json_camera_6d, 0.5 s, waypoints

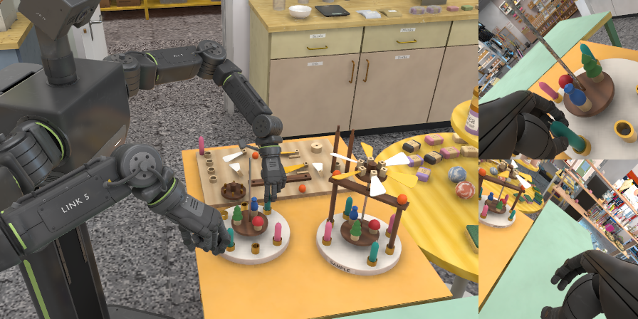R -62 152 807, 0 83 55, 100 5 -8, 30, tips 12 18 104, 20 61 105, 6 60 105, -8 34 55, -18 33 50. L 84 107 1328, -1 85 53, -17 -52 84, 6, tips 11 -33 102, 22 -53 105, 4 -50 104, -9 -36 47, -18 -35 43. Base. Camera 909, -1 -83 -56
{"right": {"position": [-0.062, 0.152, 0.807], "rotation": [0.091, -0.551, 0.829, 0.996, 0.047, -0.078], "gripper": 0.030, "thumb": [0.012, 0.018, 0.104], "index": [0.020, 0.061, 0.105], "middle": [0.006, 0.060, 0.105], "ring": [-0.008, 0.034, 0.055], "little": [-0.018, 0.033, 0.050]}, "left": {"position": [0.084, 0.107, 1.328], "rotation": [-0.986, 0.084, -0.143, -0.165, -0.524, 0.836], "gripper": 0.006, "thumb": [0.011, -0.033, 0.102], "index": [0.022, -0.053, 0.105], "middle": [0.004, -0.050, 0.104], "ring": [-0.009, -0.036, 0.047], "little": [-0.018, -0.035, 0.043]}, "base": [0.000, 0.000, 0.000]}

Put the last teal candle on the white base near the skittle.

{"right": {"position": [-0.061, 0.152, 0.808], "rotation": [0.091, -0.551, 0.830, 0.996, 0.049, -0.077], "gripper": 0.030, "thumb": [0.012, 0.018, 0.104], "index": [0.020, 0.060, 0.105], "middle": [0.006, 0.060, 0.105], "ring": [-0.009, 0.034, 0.055], "little": [-0.017, 0.033, 0.050]}, "left": {"position": [0.083, 0.119, 1.339], "rotation": [-0.987, 0.067, -0.148, -0.162, -0.518, 0.840], "gripper": 0.000, "thumb": [0.016, -0.058, 0.090], "index": [0.018, -0.037, 0.099], "middle": [0.005, -0.036, 0.098], "ring": [-0.009, -0.036, 0.047], "little": [-0.018, -0.035, 0.043]}, "base": [0.000, 0.000, 0.000]}
